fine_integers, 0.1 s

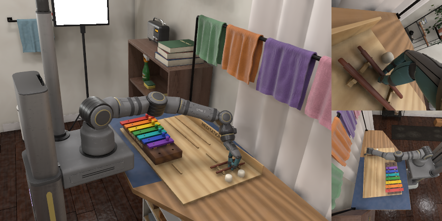R 582 -228 29, -15 0 -99, 0 -100 0, 0, tips 13 31 106, 13 49 106, 5 36 62. Base. Camera -250 -1035 838, 46 77 -44, 87 -49 4
58184,-22821,2854,31308,2,-2359,0,1258,3071,10555,1324,4937,10620,528,3634,6238,0,0,0

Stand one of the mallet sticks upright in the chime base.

58179,-22859,2978,31309,0,-2361,0,1359,3765,10298,1409,4366,10407,529,3634,6039,-4,2,2
